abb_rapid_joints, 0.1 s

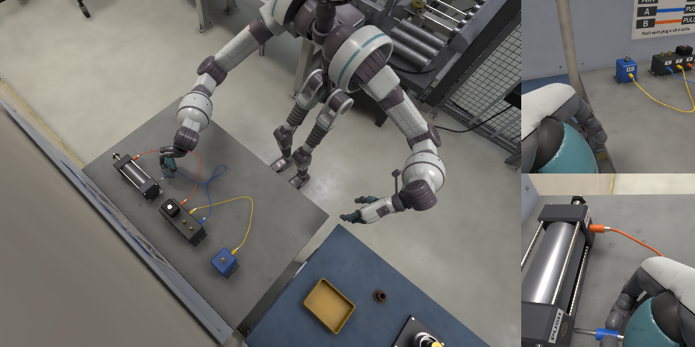R joints 66 19 -54 85 21 -94 145, 842 -40 885, 47 41 -78, 9 -90 -42, 0, tips 25 42 133, 27 70 135, 9 56 79. L joints -21 37 64 122 90 -82 5, 333 575 1035, 8 -50 -86, -99 -15 0, 50, tips 21 -10 153, 22 -106 154, 8 -55 93. Torso joints 515. Base. Camera 882 644 2110, -29 -33 -90, -81 59 5
T_ROB_R: MoveAbsJ [66.0,18.5,-54.2,84.8,20.5,-93.6,145.4], vmax, fine, tool0;
T_ROB_R: g_MoveTo 0.3;
T_ROB_R: Set_thumb [25.2,42.4,133.0];
T_ROB_R: Set_index [27.1,70.2,135.5];
T_ROB_R: Set_middle [8.7,56.0,79.3];
T_ROB_L: MoveAbsJ [-20.6,36.8,64.0,121.9,90.1,-81.5,5.0], vmax, fine, tool0;
T_ROB_L: g_MoveTo 49.6;
T_ROB_L: Set_thumb [21.4,-10.0,153.1];
T_ROB_L: Set_index [21.6,-105.6,154.3];
T_ROB_L: Set_middle [8.4,-54.5,93.4];
Set_torso [515.1];
Set_base [0.0,0.0,0.0];

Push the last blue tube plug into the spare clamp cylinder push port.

T_ROB_R: MoveAbsJ [66.8,17.5,-54.0,82.3,20.3,-92.6,144.6], vmax, fine, tool0;
T_ROB_R: g_MoveTo 0.0;
T_ROB_R: Set_thumb [25.8,46.3,131.2];
T_ROB_R: Set_index [27.4,66.7,133.6];
T_ROB_R: Set_middle [8.7,56.0,79.4];
T_ROB_L: g_MoveTo 49.8;
T_ROB_L: Set_thumb [21.2,-9.9,153.1];
T_ROB_L: Set_index [20.9,-105.4,154.5];
T_ROB_L: Set_middle [8.7,-54.5,93.8];
Set_base [-0.2,0.0,0.0];
